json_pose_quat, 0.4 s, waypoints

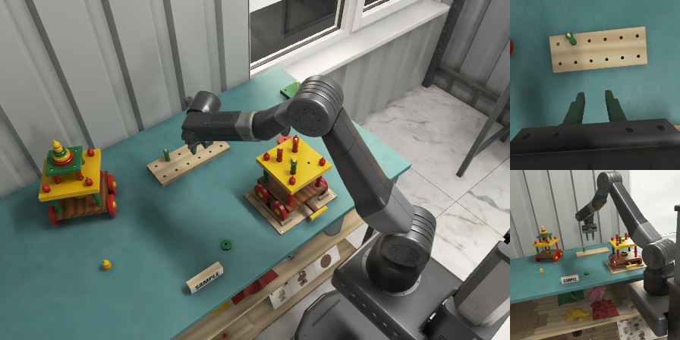R 708 191 168, 31 -2 -95, -6 -100 0, 33. Base. Camera -104 663 1131, 49 -43 -76, -66 -75 0
{"arm": {"position": [0.708, 0.191, 0.168], "rotation": [0.006, 0.987, -0.031, 0.156], "gripper": 0.033}, "base": [0.000, 0.000, 0.000]}

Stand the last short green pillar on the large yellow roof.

{"arm": {"position": [0.852, 0.236, 0.110], "rotation": [0.006, 0.984, -0.033, 0.172]}}
